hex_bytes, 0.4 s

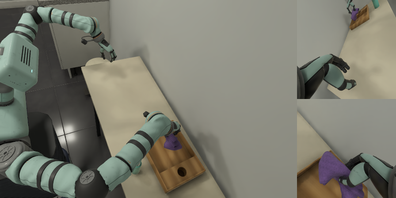R 200 761 422, 2 100 2, 89 -2 46, 15, tips 11 24 104, 18 51 105, 3 52 105. L -126 768 878, 1 100 0, -95 1 31, 32, tips 12 -17 104, 18 -61 105, 3 -62 105. Base. Camera 1690, 11 78 62, 99 -14 0

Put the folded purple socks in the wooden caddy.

6BA7F8A7C7F1805815FEB8008008008008008008008008008008008008008008009AE800800800800800800800800800800800800
